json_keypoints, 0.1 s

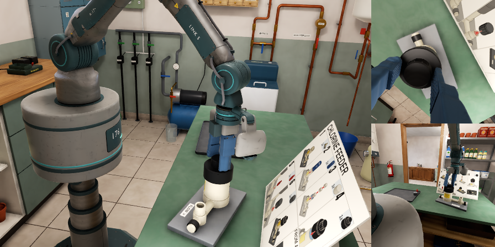R 578 -261 952, 0 0 -100, 52 -86 0, 56. Camera 576 -982 1386, -13 91 -40, 99 16 3
{"arm": {"points": [577.9, -260.4, 1072.2, 558.6, -227.8, 952.1, 598.0, -293.4, 952.3]}}

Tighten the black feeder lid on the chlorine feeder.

{"arm": {"points": [585.9, -251.8, 1072.5, 554.1, -232.1, 952.3, 620.0, -270.8, 952.8]}}
